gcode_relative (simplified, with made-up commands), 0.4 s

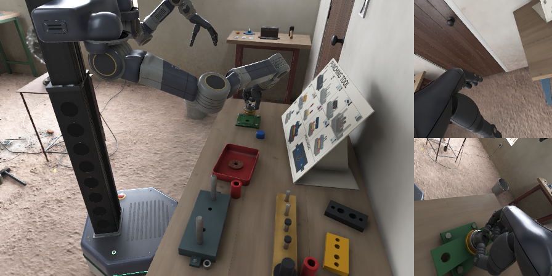R 567 -35 886, 0 -1 -100, -27 96 -1, 10, tips 17 29 106, 18 63 107, 7 43 72, -10 40 65, -21 39 58. L 425 338 1052, 0 0 -100, -100 0 0, 96, tips 15 12 123, 21 -106 124, 4 -106 125, -13 -107 122, -28 -104 102. Base. Camera 227 -1031 1425, 13 82 -55, 99 -15 0

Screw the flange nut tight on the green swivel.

T1 G91 G1 X-0.4 Y-2.1 Z-0.8 A0.0 B0.1 C-39.8 S0.0
T1 M100 (thumb) 1.9 11.7 -7.4
T1 M100 (index) 3.1 -10.5 -7.7
T1 M100 (middle) 0.0 0.1 -2.5
T1 M100 (ring) 0.1 -0.1 -2.6
T1 M100 (little) 0.9 1.0 -1.3
T2 G91 G1 X0.0 Y-0.5 Z0.2
